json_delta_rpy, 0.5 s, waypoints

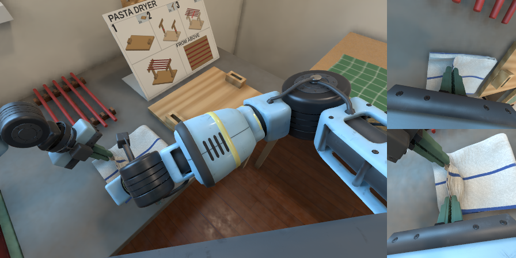R 403 135 42, 39 42 -82, 61 -78 -11, 3. L 484 201 39, 13 -39 -91, 56 -73 39, 3. Base. Head -8 53. Camera 193 -10 506, 60 -8 -80, -14 -99 0

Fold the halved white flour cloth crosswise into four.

{"right": {"position": {"x": -0.4, "y": -0.9, "z": -0.3}, "rotation": {"roll": 0.0, "pitch": 0.1, "yaw": 0.1}, "grip": 0.34}, "left": {"position": {"x": -0.1, "y": -0.3, "z": -0.2}, "grip": 0.35}, "base": {"forward": 0.1, "left": 0.0, "turn_left": 0.0}, "head": {"pan": -0.1, "tilt": -0.1}}
